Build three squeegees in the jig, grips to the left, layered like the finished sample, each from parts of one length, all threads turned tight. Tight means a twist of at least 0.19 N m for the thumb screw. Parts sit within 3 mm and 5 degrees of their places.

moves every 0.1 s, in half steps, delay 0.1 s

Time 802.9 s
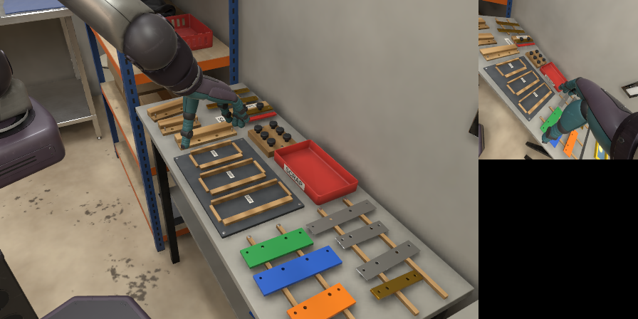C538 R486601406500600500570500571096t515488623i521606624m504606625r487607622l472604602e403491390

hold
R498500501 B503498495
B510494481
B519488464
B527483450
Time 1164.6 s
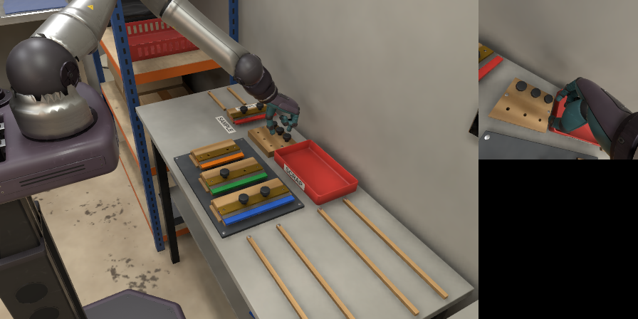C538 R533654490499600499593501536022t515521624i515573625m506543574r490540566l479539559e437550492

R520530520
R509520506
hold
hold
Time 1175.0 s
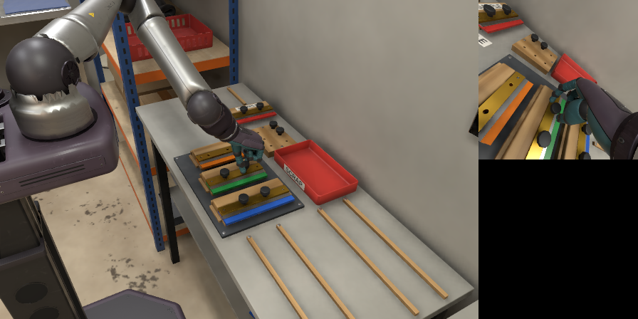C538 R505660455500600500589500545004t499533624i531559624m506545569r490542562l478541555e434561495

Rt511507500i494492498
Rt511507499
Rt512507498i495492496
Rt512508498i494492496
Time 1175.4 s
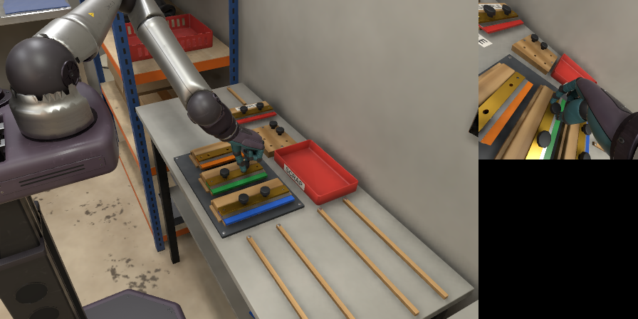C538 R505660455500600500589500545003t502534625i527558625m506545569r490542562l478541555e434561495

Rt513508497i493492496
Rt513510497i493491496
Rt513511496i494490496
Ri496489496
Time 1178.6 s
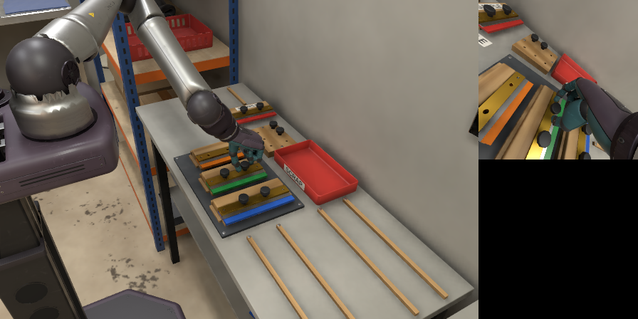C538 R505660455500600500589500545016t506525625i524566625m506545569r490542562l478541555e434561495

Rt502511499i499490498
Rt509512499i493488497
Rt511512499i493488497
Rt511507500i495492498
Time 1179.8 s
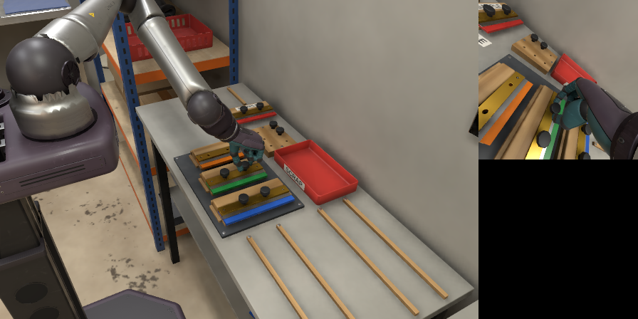C538 R505660455500600500589500545010t510528625i518562625m506545569r490542562l478541555e434561495

Rt504498500i498503500
Rt502495500i499505500
Rt500496500i501505500
Rt493498500i506502500
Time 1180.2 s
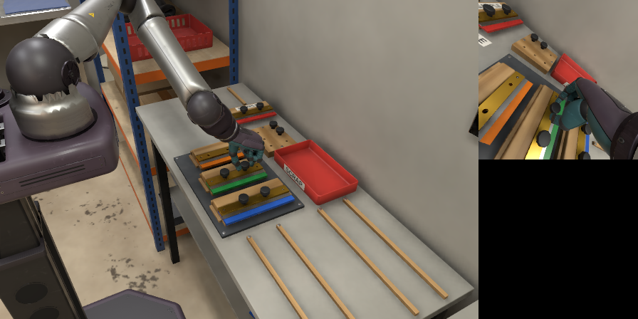C538 R505660455500600500589500545014t515526625i515565625m506545569r490542562l478541555e434561495

Rt487503500i513497500
Rt484508500i515493500
Rt489509500i511492500
Rt498510499i502491499
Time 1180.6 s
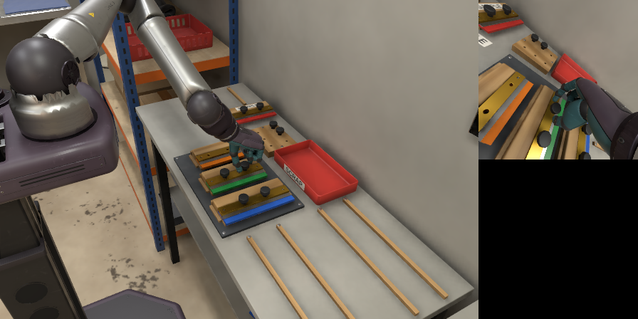C538 R505660455500600500589500545013t503526625i527564625m506545569r490542562l478541555e434561495

Rt507512499i495489497
Rt510512498i492487496
Rt511507499i494491497
Ri494492497
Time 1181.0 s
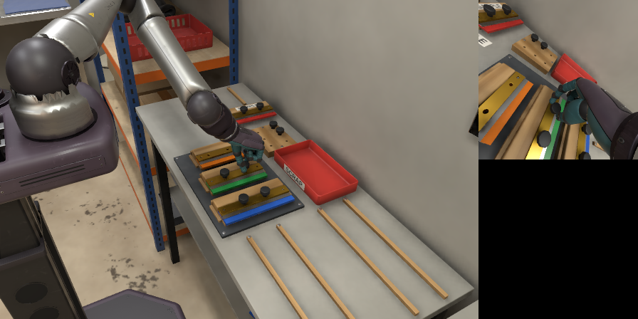C538 R505660455500600500589500545001t501535624i529557624m506545569r490542562l478541555e434561495

Rt512506499
Rt512507498i494492496
Rt513508498i494492496
Rt513509497i493491496
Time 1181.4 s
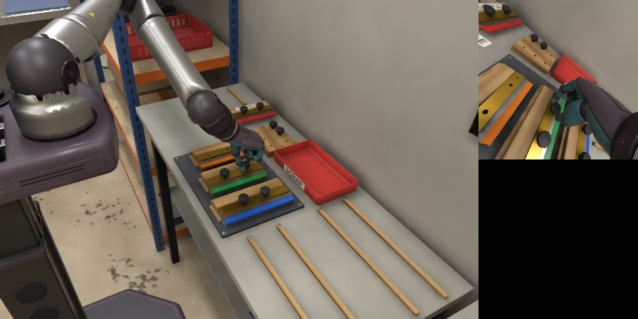C538 R505660455500600500589500545005t504532624i526559625m506545569r490542562l478541555e434561495

Rt512511497i493490496
Rt511512496
Rt509513496i497489496
Rt504500500i498502500
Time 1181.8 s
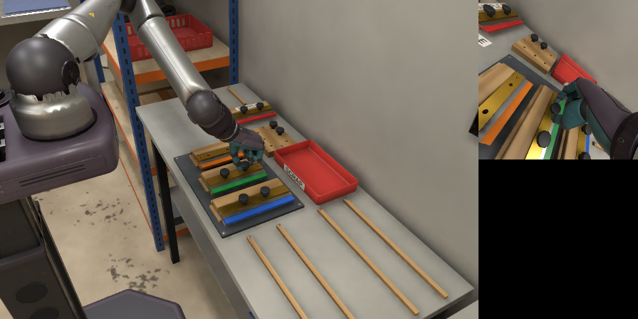C538 R505660455500600500589500545011t512528625i517562625m506545569r490542562l478541555e434561495

Rt502497500i498505500
Rt501496500i499505500
R499500498t496497500i504503500
Rt489501500i510499500
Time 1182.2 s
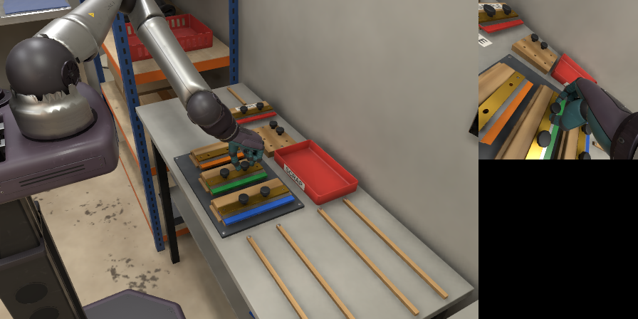C538 R505660455500600500589500545016t515525625i515566625m506545569r490542562l478541555e434561495

Rt485506500i515494500
Rt486509500i513492500
Rt494509499i506491499
Rt504511499i498490498
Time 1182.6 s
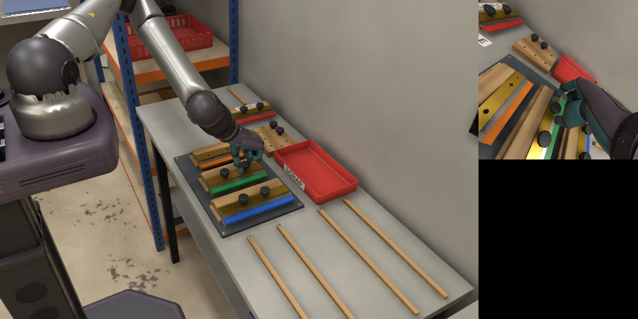C538 R505660455500600500589500545011t500528625i530563625m506545569r490542562l478541555e434561495

Rt510512498i493488496
Rt512507500
Ri494492497
Rt511506499i494492497
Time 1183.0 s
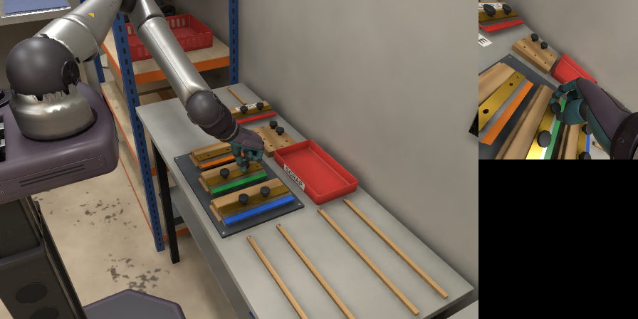C538 R505660455500600500589500545001t501535624i529557624m506545569r490542562l478541555e434561495

Rt511507498i493492496
Rt512508497i493492496
Rt513509497i494491496
Rt513511497i494491496
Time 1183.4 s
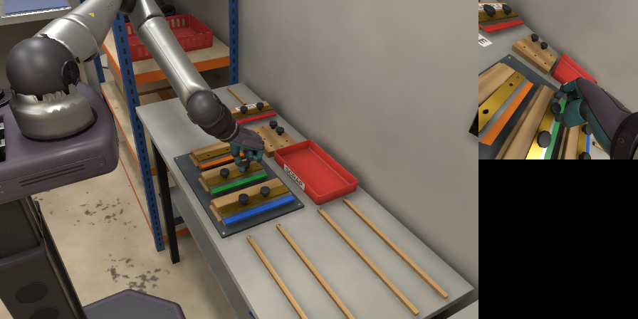C538 R505660455500600500589500545006t504531624i524560625m506545569r490542562l478541555e434561495

Rt512512497i495490496
Ri496489496
Rt505500500i497501500
Rt503497499i498503500
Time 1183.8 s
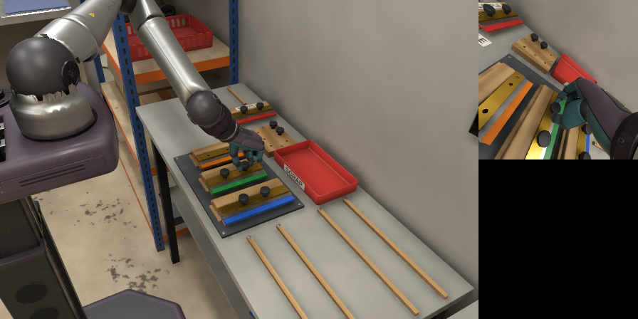C538 R505660455500600500589500545011t513528625i516563625m506545569r490542562l478541555e434561495

Rt502496499i499505500
Rt499497500i502503500
Rt492499500i508501500
Rt486504500i514496500
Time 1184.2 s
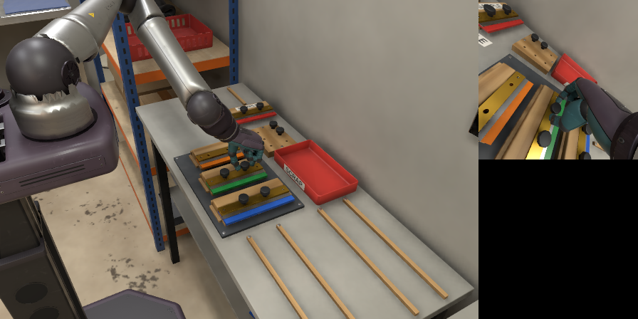C538 R505660455500600500589500545017t515525624i515567625m506545569r490542562l478541555e434561495

Rt484508500i514493500
Rt491509500i509492500
Rt500510500i500490499
Rt508512499i494488497
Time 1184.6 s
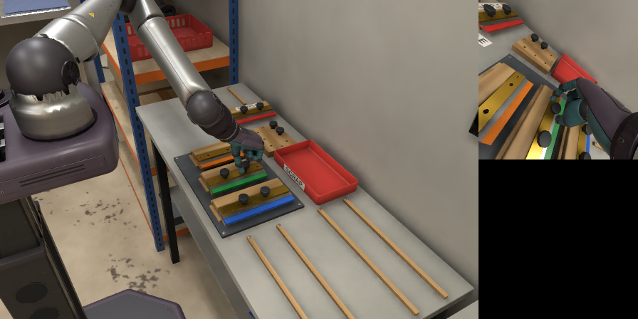C538 R505660455500600500589500545008t498530625i531561625m506545569r490542562l478541555e434561495

Rt510512498i492488496
Rt511507499i494491497
Ri495492496
Rt512506499i495492496
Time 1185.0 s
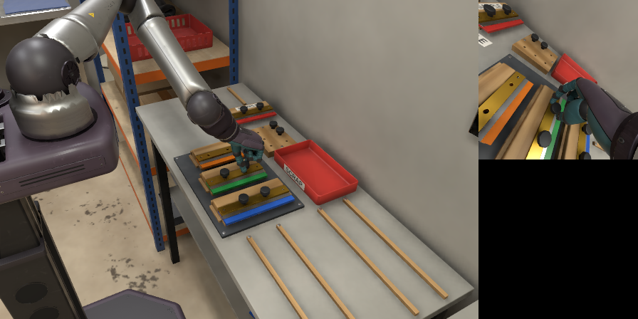C538 R505660455500600500589500545001t501535624i528557625m506545569r490542562l478541555e434561495

Rt512507498i494492496
Rt513508497i493492496
Rt513510497i493491496
Rt512511497i494490496
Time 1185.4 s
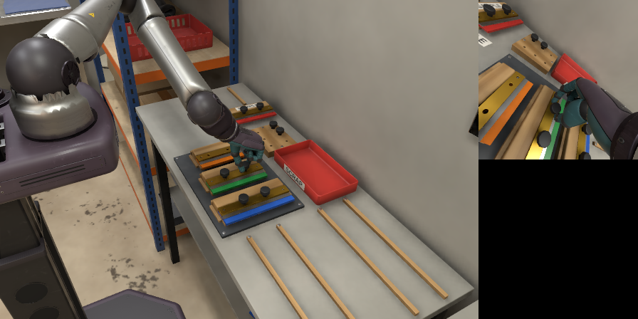C538 R505660455500600500589500545007t506531624i524561625m506545569r490542562l478541555e434561495

Rt511512496i496489496
hold
Rt504499500i498502500
Rt502496500i499505500
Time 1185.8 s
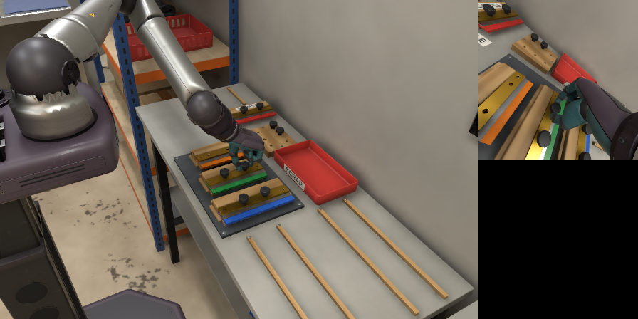C538 R505660455500600500589500545011t514528624i516563625m506545569r490542562l478541555e434561495

Rt500496500
Rt495498500i505503500
Rt487502500i511498500
Rt484507500i515494500
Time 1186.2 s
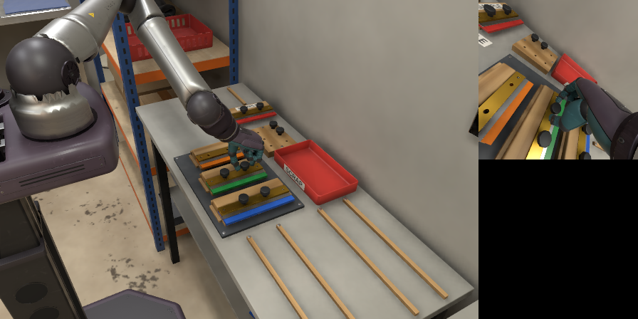C538 R505660455500600500589500545017t514524624i516568625m506545569r490542562l478541555e434561495

Rt488509500i512491500
Rt496510499i504491499
Rt505511499i496489498
Rt510512498i492488496
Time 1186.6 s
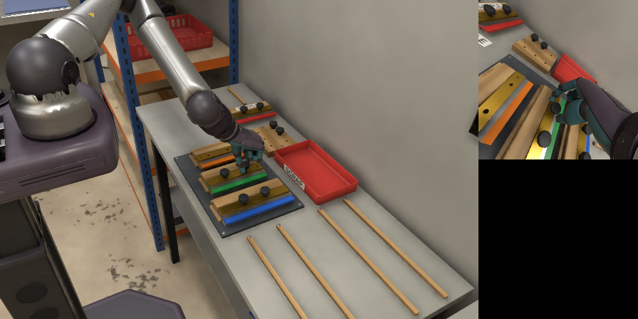C538 R505660455500600500589500545005t499532625i532559625m506545569r490542562l478541555e434561495

Rt511507500i494491497
Rt511506500i495492497
Rt511506499i494492496
Rt512507498
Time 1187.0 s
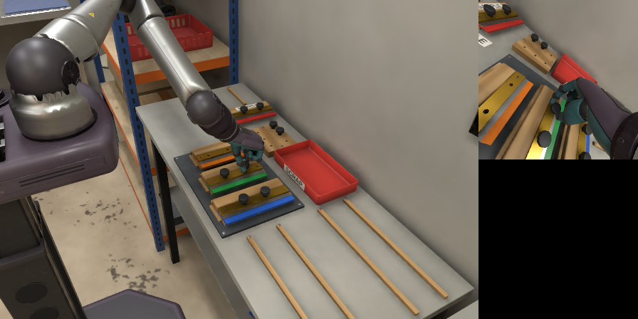C538 R505660455500600500589500545002t502534624i528557625m506545569r490542562l478541555e434561495

Rt512508497i493492496
Rt513509497i493491496
Rt513510497i493491496
Rt512512496i495489496
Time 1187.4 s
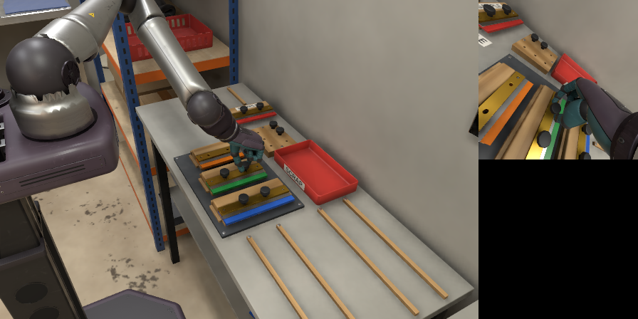C538 R505660455500600500589500545008t507530624i522561625m506545569r490542562l478541555e434561495

Rt510513496
Rt504500500i498501500
Rt503497500i499504500
Rt502496500i499505500
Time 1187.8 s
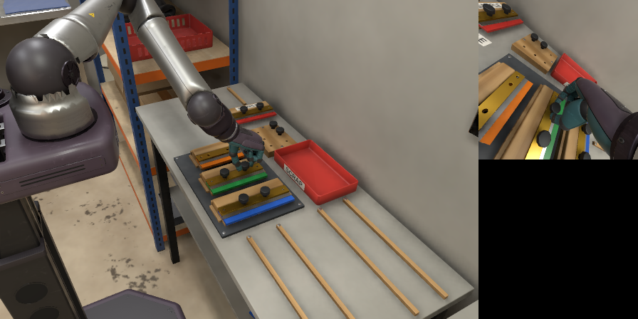C538 R505660455500600500589500545012t514528624i516563625m506545569r490542562l478541555e434561495

Rt498497500i503503500
Rt490500500i509500500
Rt484505500i514495500
Rt485508500i514492500
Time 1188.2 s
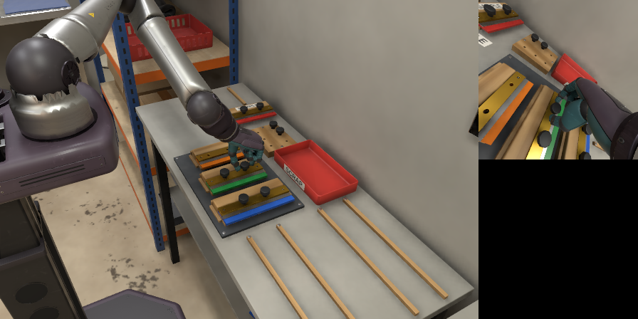C538 R505660455500600500589500545017t512524625i519567625m506545569r490542562l478541555e434561495

Rt492509499i507492499
Rt502511499i499490498
Rt509512499i493488497
Rt510511499i493488497
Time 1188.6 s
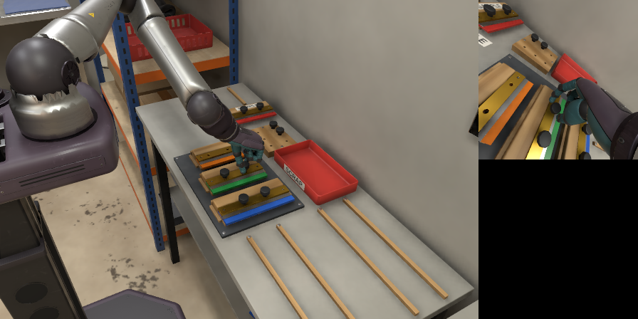C538 R505660455500600500589500545003t499534624i531558624m506545569r490542562l478541555e434561495

Rt511507499i494492497
Rt511507499
Rt512507499i494493496
Rt512508498i493492496
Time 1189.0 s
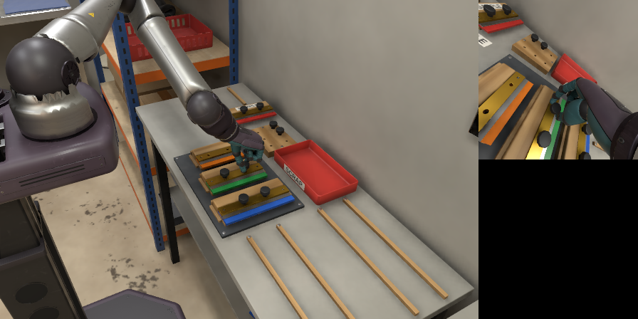C538 R505660455500600500589500545003t502534624i528557625m506545569r490542562l478541555e434561495

Rt513508497i493492496
Rt513510497i493491496
Rt513511496i495490496
Ri496489496
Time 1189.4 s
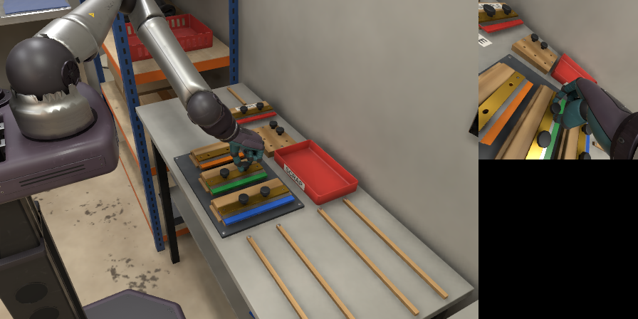C538 R505660455500600500589500545009t508529624i521562625m506545569r490542562l478541555e434561495

hold
Rt503498500i498503500
Rt501496500i499505500
Rt499496500i501505500
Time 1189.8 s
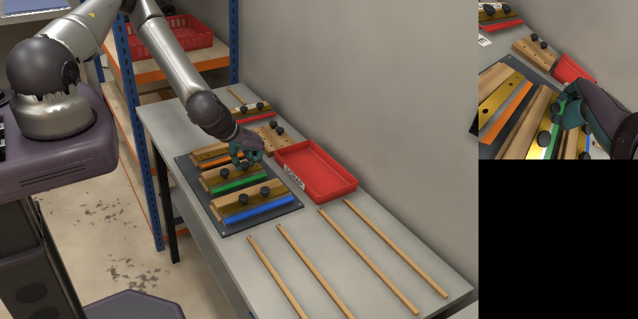C538 R505660455500600500589500545012t515527624i515563625m506545569r490542562l478541555e434561495

Rt493498500i506502500
Rt487503500i513497500
Rt484507500i515493500
Rt489509500i510492500
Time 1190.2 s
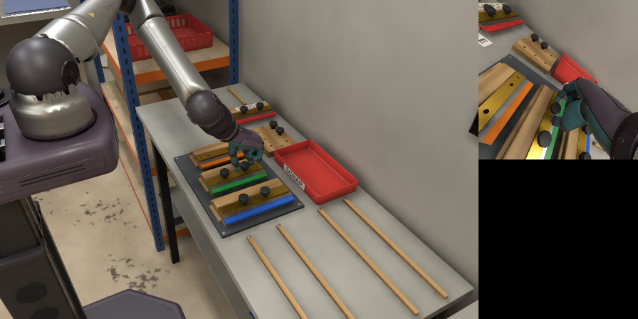C538 R505660455500600500589500545017t509524625i521567625m506545569r490542562l478541555e434561495

Rt498510500i502491499
Rt507512499i495489497
Rt511513498i493488496
Rt511507499i494491497
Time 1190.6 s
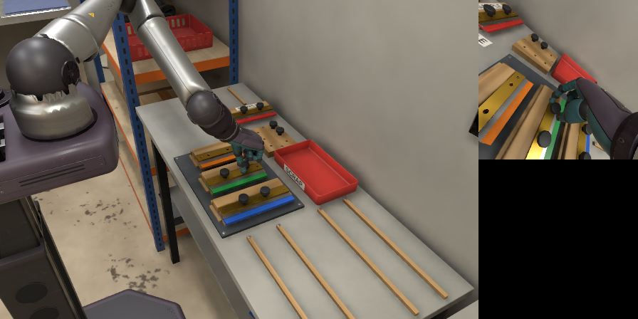C538 R505660455500600500589500545001t500535625i530557624m506545569r490542562l478541555e434561495

Rt511506499i495492497
Rt511506499i494492497
Rt512507498i494492496
Rt512508498i493492496
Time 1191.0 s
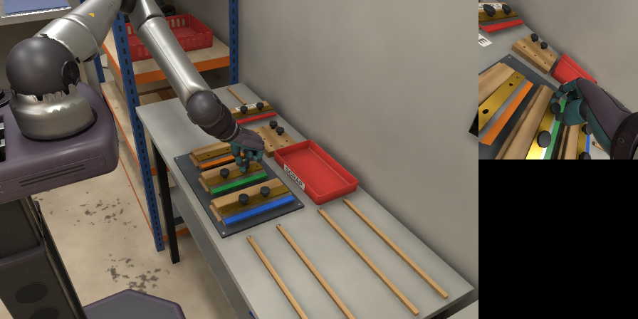C538 R505660455500600500589500545003t503533624i527558625m506545569r490542562l478541555e434561495

Rt513510497i493491496
Rt513511496i494490496
Ri495489496
Rt510513496
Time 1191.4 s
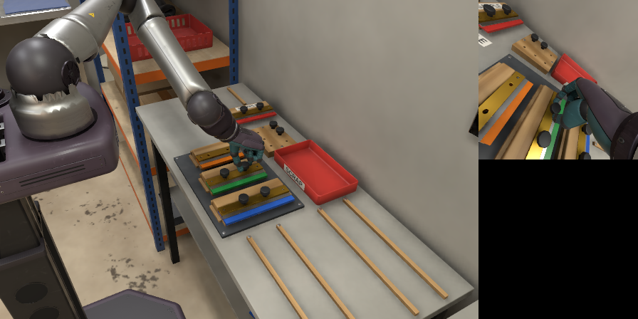C538 R505660455500600500589500545010t509529625i519562625m506545569r490542562l478541555e434561495

Rt504499500i498502500
Rt502497500i499505500
Rt501496500i500505500
Rt496497500i504503500
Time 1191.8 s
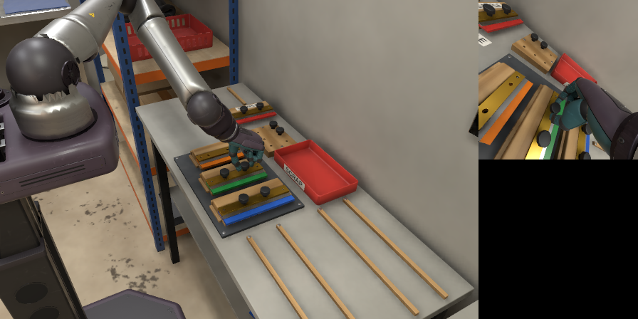C538 R505660455500600500589500545014t515526625i515565625m506545569r490542562l478541555e434561495

Rt489501500i511499500
Rt484506500i514494500
Rt486509500i513492500
Rt494510499i505492499
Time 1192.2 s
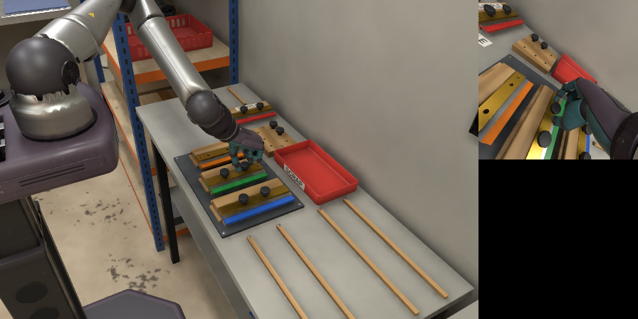C538 R505660455500600500589500545015t505525625i525566625m506545569r490542562l478541555e434561495

Rt504511499i498490498
Rt510512498i493488496
Rt512507500
hold
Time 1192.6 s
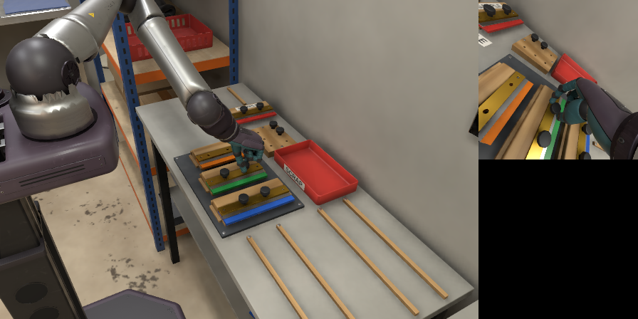C538 R505660455500600500589500545001t500535624i530557624m506545569r490542562l478541555e434561495

Rt511506499i494492497
Rt511507499i493492497
Rt512507497i492492496
Rt513509497i493492496
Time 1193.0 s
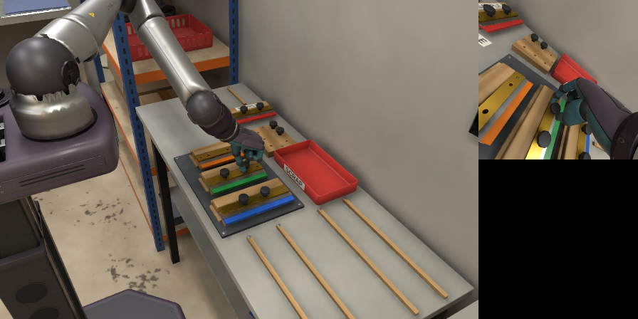C538 R505660455500600500589500545004t503533624i526559625m506545569r490542562l478541555e434561495

Rt513510497i494491496
Rt512512496i495490496
Rt511513496
R499500498t505500500i497501500
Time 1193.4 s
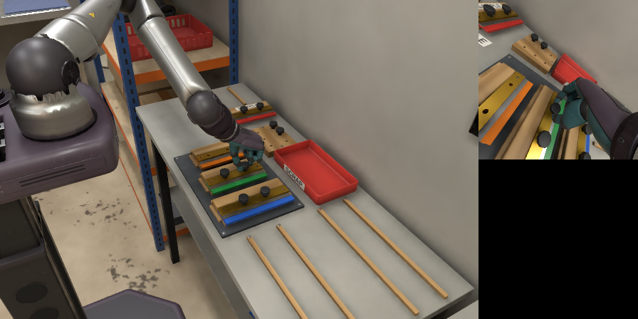C538 R505660455500600500589500545010t510528625i518563625m506545569r490542562l478541555e434561495

Rt503498500i499503500
Rt502496500i500505500
Rt499497500i502504500
Rt492499499i508501500
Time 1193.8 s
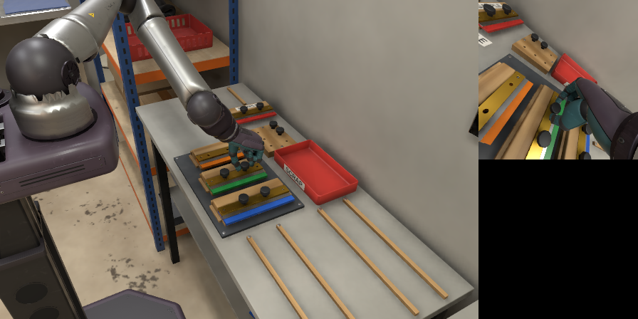C538 R505660455500600500589500545015t515526625i515565625m506545569r490542562l478541555e434561495

Rt485504500i513496500
Rt484508500i514492500
Rt491509500i509492500
Rt501510499i501491498
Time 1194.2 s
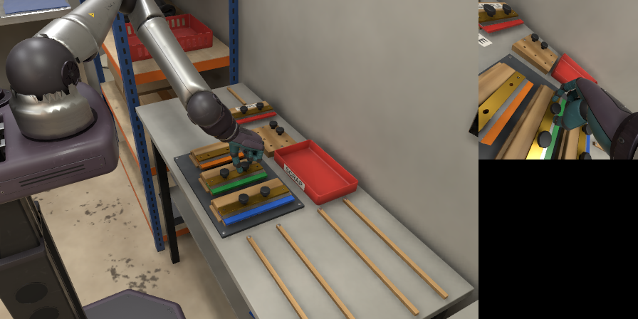C538 R505660455500600500589500545013t502527625i528564625m506545569r490542562l478541555e434561495

Rt508512499i494488497
Rt510512498i492488496
Rt511507500i494492498
hold
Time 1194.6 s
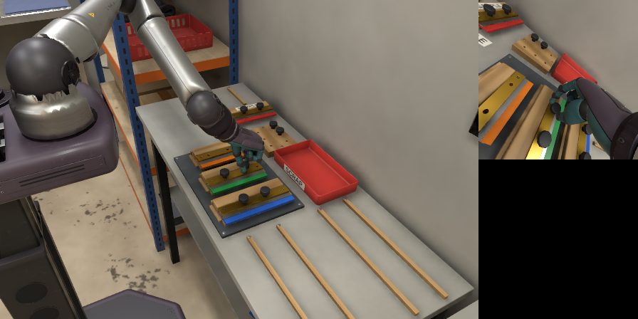C538 R505660455500600500589500545001t501535624i529556624m506545569r490542562l478541555e434561495

Rt512507499i495492497
Rt512508498i494492496
Rt513508497i493492496
Rt513510497i493491496
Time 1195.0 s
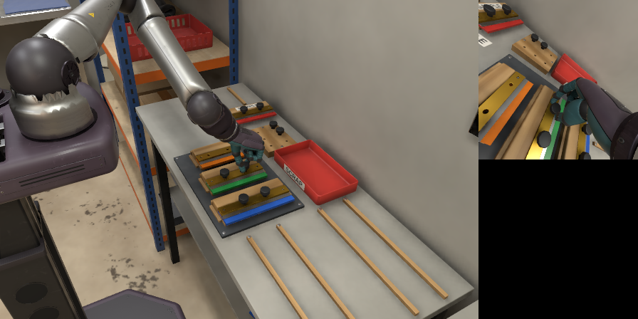C538 R505660455500600500589500545005t504532625i526559625m506545569r490542562l478541555e434561495

Rt513511496i494490496
hold
Rt510514496i498489496
Rt504499500i498503500
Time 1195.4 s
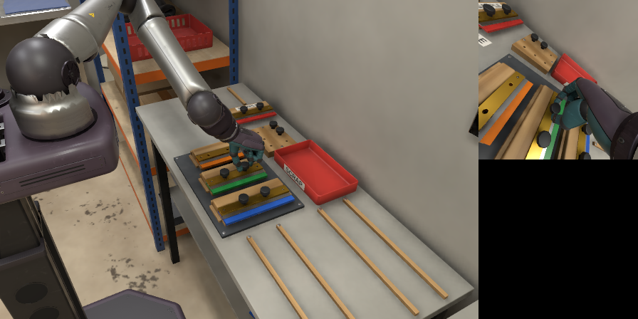C538 R505660455500600500589500545011t512528625i517562625m506545569r490542562l478541555e434561495

Rt502496500i498506500
hold
Rt495498500i505503500
Rt488502500i512498500
